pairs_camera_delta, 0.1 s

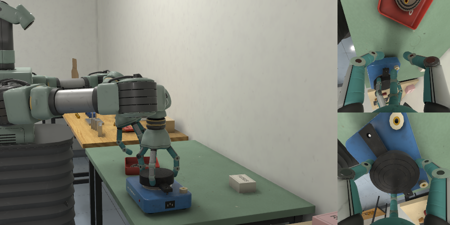R -39 195 1348, 0 99 16, 78 10 -62, 100, tips 0 -55 146, 51 30 146, -51 30 147. L -107 125 1524, 34 93 11, 50 -27 82, 50, tips 0 33 146, 29 -17 147, -29 -17 147. Base. Camera 489, 0 -99 -16

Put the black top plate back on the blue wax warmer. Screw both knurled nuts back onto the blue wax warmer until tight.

R: position x=+0 y=+2 z=+0 rotation rx=+0.3 ry=-0.5 rz=+0.4 grip=-15 thumb thumb_x=+1 thumb_y=+28 thumb_z=-4 index index_x=-38 index_y=-22 index_z=-9 middle middle_x=+39 middle_y=-19 middle_z=-8 | L: position x=+0 y=+0 z=+0 grip=-1 thumb thumb_x=+0 thumb_y=+0 thumb_z=+0 index index_x=-1 index_y=+0 index_z=+0 middle middle_x=+1 middle_y=+0 middle_z=+0 | base forward=+0 left=+0 turn_left=+0.0
